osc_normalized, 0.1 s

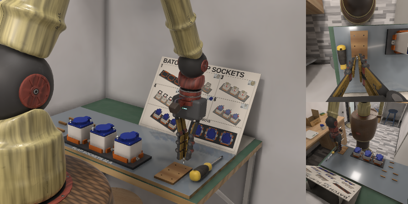R 586 -33 68, 0 0 -100, -1 100 0, 8. Camera -309 -507 559, 79 53 -31, 57 -82 5

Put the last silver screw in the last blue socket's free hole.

[-0.017, 0.116, 0.058, 0.000, 0.000, 0.000, 0.92]
